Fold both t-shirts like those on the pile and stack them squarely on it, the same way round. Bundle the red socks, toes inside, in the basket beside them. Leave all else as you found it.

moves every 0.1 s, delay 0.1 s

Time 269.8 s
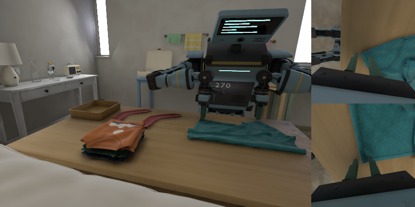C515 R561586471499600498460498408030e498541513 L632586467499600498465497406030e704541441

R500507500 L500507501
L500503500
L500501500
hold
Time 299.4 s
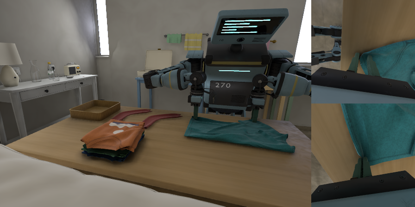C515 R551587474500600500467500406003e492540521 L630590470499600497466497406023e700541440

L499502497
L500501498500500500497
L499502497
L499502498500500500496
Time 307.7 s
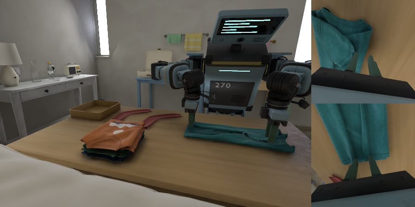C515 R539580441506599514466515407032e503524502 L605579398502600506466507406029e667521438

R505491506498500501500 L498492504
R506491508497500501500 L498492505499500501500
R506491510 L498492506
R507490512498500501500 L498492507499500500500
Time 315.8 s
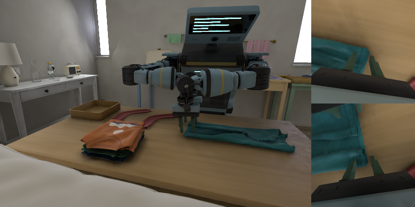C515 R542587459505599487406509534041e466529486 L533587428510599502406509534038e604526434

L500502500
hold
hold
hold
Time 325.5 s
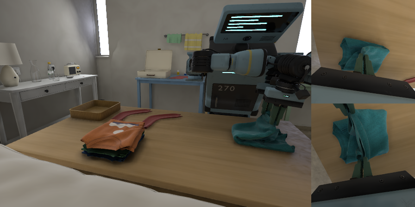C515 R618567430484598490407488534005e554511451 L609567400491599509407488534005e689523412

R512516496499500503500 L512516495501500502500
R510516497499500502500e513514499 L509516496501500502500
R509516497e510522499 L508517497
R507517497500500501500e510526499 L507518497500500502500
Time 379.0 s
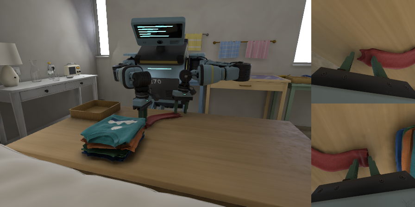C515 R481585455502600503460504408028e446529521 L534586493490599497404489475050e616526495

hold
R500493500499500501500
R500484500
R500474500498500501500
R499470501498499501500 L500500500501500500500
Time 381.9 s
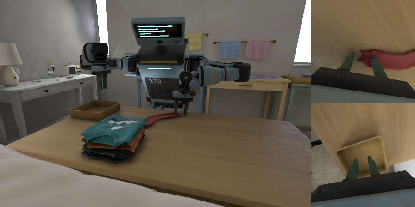C515 R421550500499600500461499408028e381515562 L534588493490599498404489475050e616526495

R500500500
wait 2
L499501500
L498502499499500499500
L497503499
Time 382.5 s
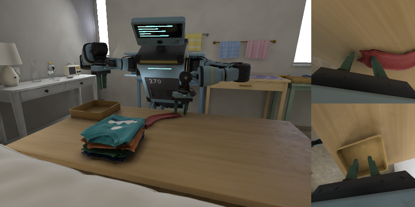C515 R420550500499600500461500408028e381515562 L534588493490599498404490475050e615527494

L497502499
hold
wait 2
L500501500
hold
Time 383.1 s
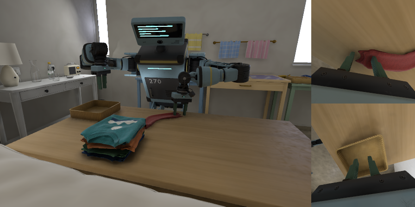C515 R420550500499600500461500408028e381515562 L533589493491600497404490475050e615527494

L500502500
hold
L499501500
L499501500
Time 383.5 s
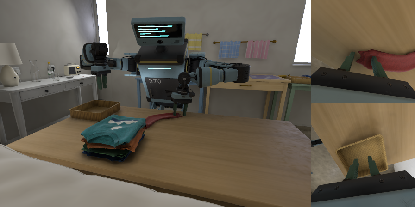C515 R420550500499600500461500408028e381515562 L533589493491600497404490475050e614527494

L500502500
L500502500
L499502500500500500495
hold
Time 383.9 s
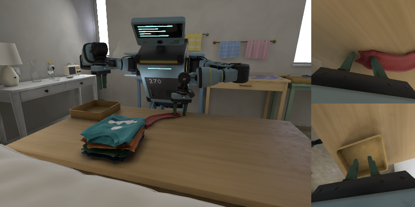C515 R420550501499600500461500408028e381515562 L533590493491600497404490475050e614527494

L497502499500500501494
L496501499
L496501499500500501494
L496501499
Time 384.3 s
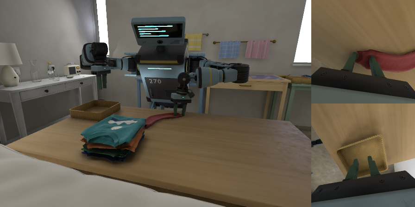C515 R420550501499600500461500408028e381515562 L532590493490600497404490475035e613528493

L497501499500500500495
L497501499
L498500499500500500495
L498501499
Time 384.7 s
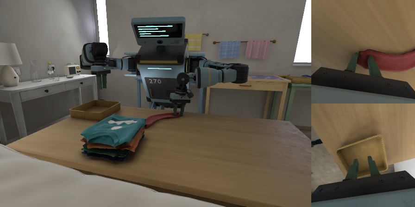C515 R420550500499600500461500408028e381515562 L531590493490599497404490475026e612528493

L498501499500500500495
L497501499
L497501499500500500491
hold
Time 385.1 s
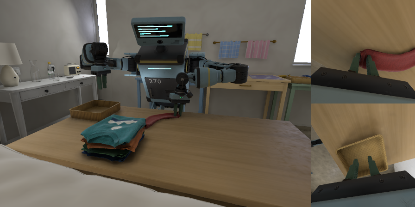C515 R420550501499600500461500408028e381515562 L530590492490599497404490475020e611528492

L498502500
L498502500
L498501499500501500496
L497501499
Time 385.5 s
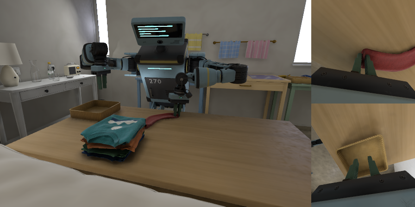C515 R420550501499600500461500408028e381515562 L529590492490599497404490475011e611528492

L498502500500500499495
L498502500
L498501500
hold
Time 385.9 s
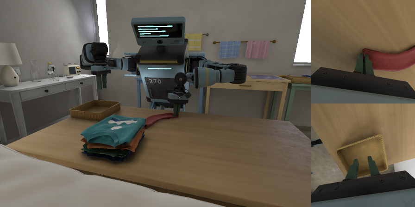C515 R420550501499600500461500408028e381515562 L528590492490599497404490476004e609528491

hold
hold
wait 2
L500498500501500498500
L500496500502500495500
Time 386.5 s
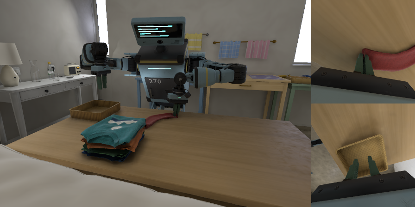C515 R420550500499600500461500408028e381515562 L528589492491600497404490476004e609528491

L499492499502500492500
L499489500503500489500
L499488500503500488500
L498490500503500488500
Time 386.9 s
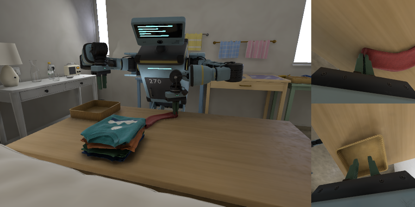C515 R420550500499600500461500408028e381515562 L527586491504600501403504475004e603526488

L497491499503499488500
L497492499504499488500
L496493499504500488500
L495493499503501488500
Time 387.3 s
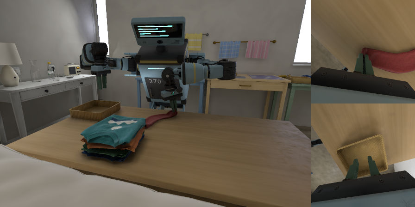C515 R420550500499600500461500408028e381515562 L526582491522597506406523475004e592522485

L494493499503500488500e470486496
L493495499503500488500e469480497
L493496499503500488500e469483498
L493498499503500488500e467485500
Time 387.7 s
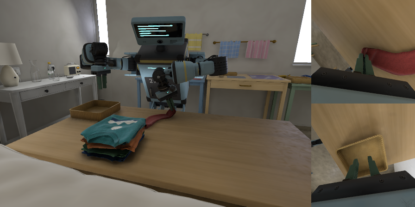C515 R420550501499600500461500408028e381514562 L523580491539591510411540477004e579517483

L492499498503500488500e467485502
L492502498503500488500e466489503
L492506498503500488500e466494504
L492506498503500489500e467497505
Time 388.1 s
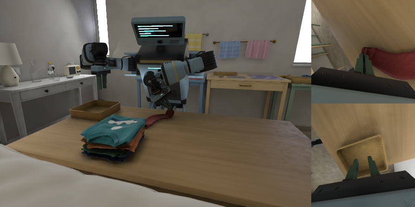C515 R420551501499600500461500408028e381514562 L520580490555582515420557479004e564511484

L492505498502500490500e471498506
L494506498502500491500e474501506
L495505499502501494500e480501505
L497504500501501496500e486499504
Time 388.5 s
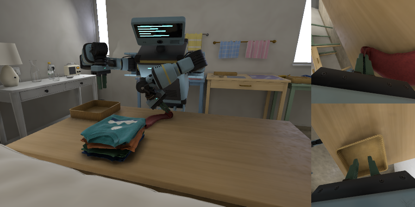C515 R420550500499600500461500408028e381514562 L517582489567572518430569482004e549511487

L499502499500500498500
hold
L500500500
hold
L499500500
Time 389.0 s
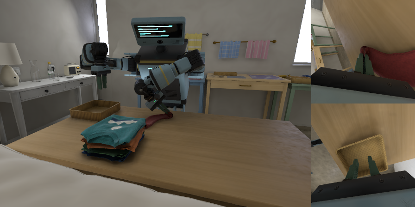C515 R420550500499600500461500408028e381515562 L516583489568571518431570482004e548511487

L497500500500500502500
L495501499499500504500
L494502498498500507500
L493502498497500510500
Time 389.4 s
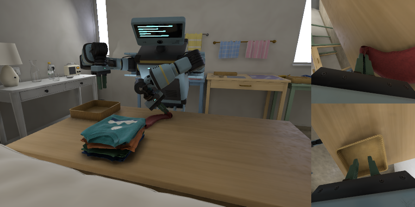C515 R420550500499600500461500408028e381515562 L514583488564575517427566481004e549510487

L493502499497500512500
L495502499497500512500
L496503499497500511500
L497503499497500511500
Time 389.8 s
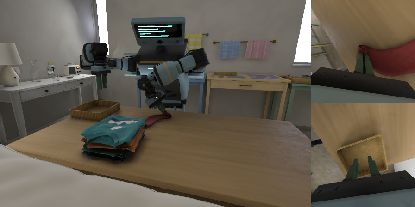C515 R420550500499600500461500408028e381515562 L512584488551585513418553479004e554509486

L498504499498500510500
L499503500498500508500e513495499
L499502500498500506500
L500501500499500505500
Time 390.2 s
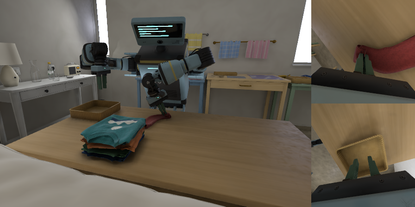C515 R420550500499600500461500408028e381515562 L511586488539591510411541477004e560507485

hold
hold
hold
L498501499499500504510
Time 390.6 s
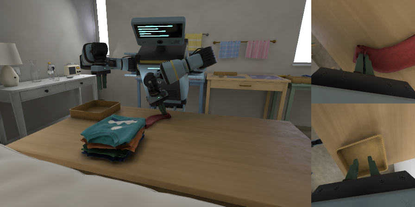C515 R420550500499600500461500408028e381515562 L511586488536593510410538477004e563507484

L498502499498500508500
L498502499497500510500
L497501499497500510507
L497501499497499510500
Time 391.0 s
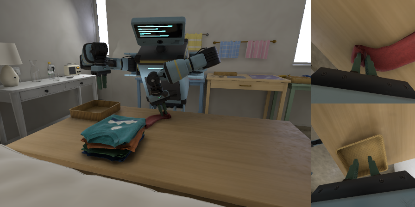C515 R421550500499600500461500408028e381515562 L510586487525596506406526476020e567507484

L497501499497499509507
L497501499498500509500
L496501499498500510507
L496501498497500510500
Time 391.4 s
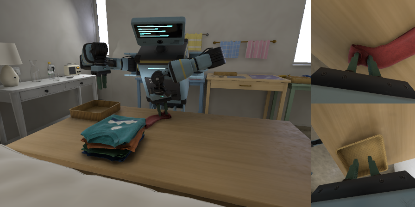C515 R420550500499600500461500408028e381515562 L509587487512599503404512475034e574507484

L497501499497500510507e516500501
L497500499498500510500
L496500499498500509500
hold
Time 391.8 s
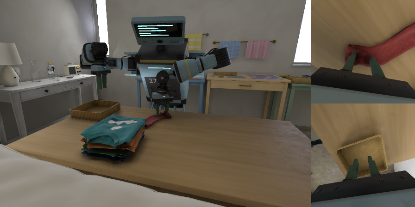C515 R420550500499600500461500408028e381514563 L507587486496600499403496475041e581507484

hold
hold
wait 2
L500502500500500501500
L500504500
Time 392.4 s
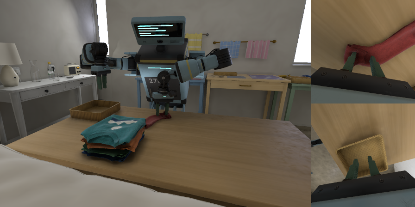C515 R420550500499600500461500408028e381514563 L507587486494600498403494475042e583508484

L500504500
L500503500
L500503500
hold
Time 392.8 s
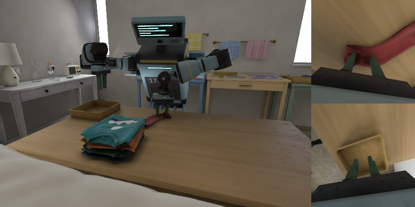C515 R420550501499600500461500408028e381514563 L507588486493600498403493475042e583509484

hold
L500501500500501501500
L500499500
L500497500499500501500
L500494500499500501503
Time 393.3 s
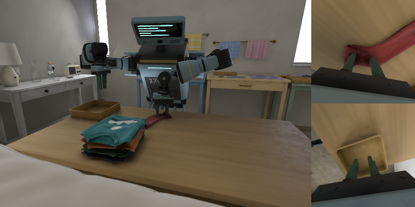C515 R420550500499600500461500408028e381514563 L507587486492600498403492476041e584509484

L501493500499500502500
L502493500
L501494500500500501500
L501495500500500501500
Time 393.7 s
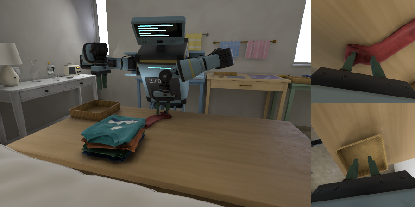C515 R420550500499600500461500408028e381514563 L507585487491600497403490476045e586508485

L501496500
L501497500
hold
hold
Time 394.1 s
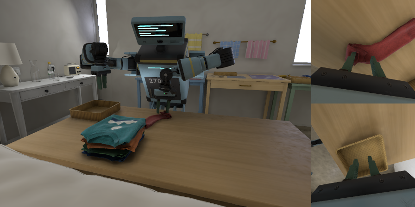C515 R420550500499600500461500408028e381514563 L508583487490599497404489476045e587507485

hold
L500500499500497501500e500496501
L500500498499493503500
L500500498499488504500
L499500497499485504500
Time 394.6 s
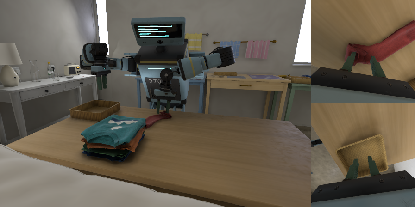C515 R420550500499600500461500408028e381515562 L508583486487599496406486469045e588506485

L500501496498483503500
L500501496498483502500
L501501496499483502500
L501501496500482501500
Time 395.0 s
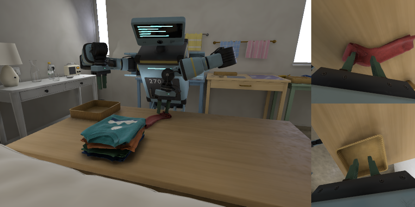C515 R420550500499600500461500408028e381515562 L508583485485598490416482449045e589506485

L502501496500482500500
L502501497499483500500e496496500
L502501497500483500500
L502500497500482500500
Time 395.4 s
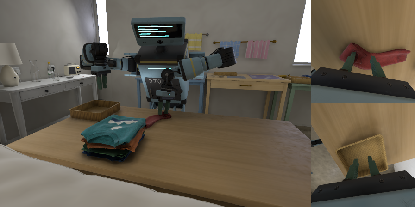C515 R420550500499600500461500408028e381515562 L508584483487598486433481429045e588506485

L502500497500482500500
L503500498501483499500
L503500498501483499500
L503500498501482500500
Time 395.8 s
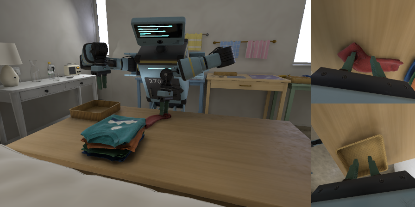C515 R420550500499600500461500408028e381515562 L509584482491598484454482413045e587506485

L503500499501482500500e497497500
L504500499501483500500
L504500499501483499500
L504501499502483499500
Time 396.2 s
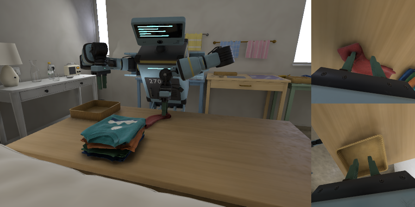C515 R420550500499600500461500408028e381515562 L511584481496599484482483403045e585505485

L503501500502483500500
L504500500501482500500
L504500500501482500500e500499500
L503501500502483500500e500498500
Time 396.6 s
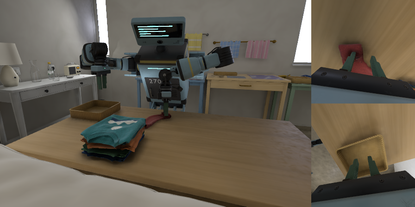C515 R420550500499600500461500408028e381515562 L513584481501599486506486401045e585506485

L503501500502483500500
L504500501501483500500
L504500502501483501500
L504500502502482501500
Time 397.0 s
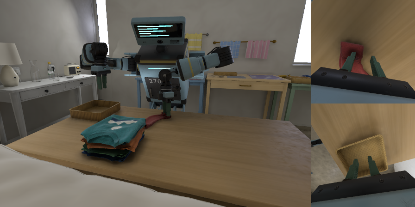C515 R420550500499600500461500408028e381514562 L514584481504599489534488407045e585506485

L503501502502482501500
L503501502501483501500e501497501
L503501502501483501500
L503500503501483501500
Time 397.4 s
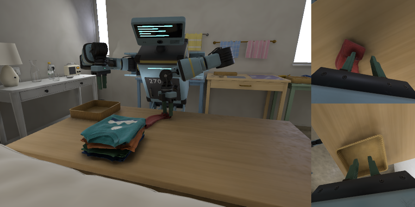C515 R420550500499600500461500408028e381515562 L516585482505600492556491417045e586506485

L503500503501483501500
L503501503501483501500
L502501503501482501500
L502501503501482501500
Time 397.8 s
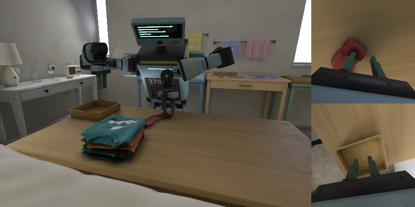C515 R420550500499600500461499408028e381515562 L517585483505600495578493437045e588507485

L502500503501483501500
L502500504501483502500
L502501504501483502500e503499501
L502501504501482501500e503497501
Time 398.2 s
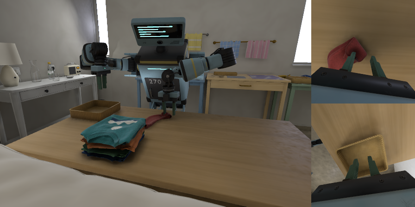C515 R420550500499600500461500408028e381515562 L518585485503600498592496460045e589507485

L501501504501482501500
L501501504500483502500
L501500504500483502500
L501500504500483502500
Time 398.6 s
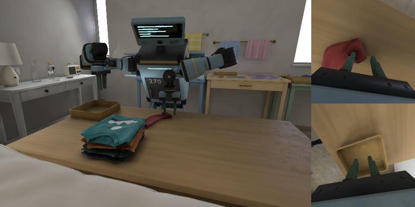C515 R420550500499600500461500408028e381515562 L518585486502600499599498483045e590507486

L500501504500483502500
L500501504500483502500
L500501504500485502500e502498501
L499501503500487501500
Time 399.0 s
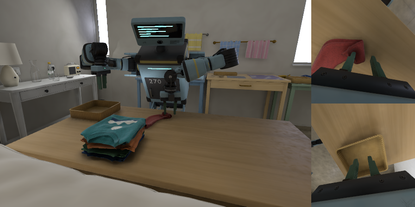C515 R420550500499600500461500408028e381515562 L519585489498600500599502512045e593507486

L499501502500491501500
L499501501500494501500
hold
L500500501500499500500
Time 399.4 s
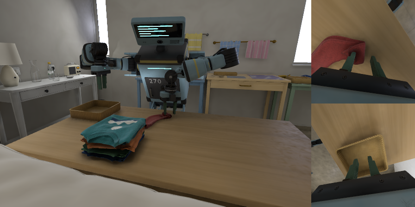C515 R420550500499600500461500408028e381515562 L518586489497600499597503525045e593507486

hold
hold
L500501499499500502500
L500503499498500504500
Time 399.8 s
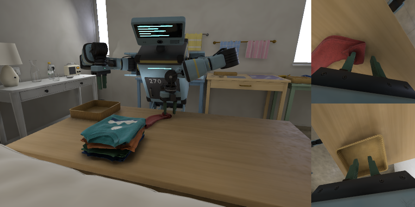C515 R420550500499600500461500408028e381515562 L518586489497600499597503525045e593507486

L500505500499500505500
L500505500499500506500
L500504499498500506500
L500504499498500505500
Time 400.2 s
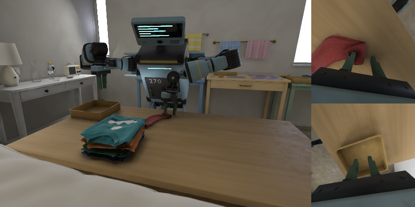C515 R420550500499600500461500408028e381514562 L518588489490599497596511525045e597509487

hold
hold
hold
hold
L500501500
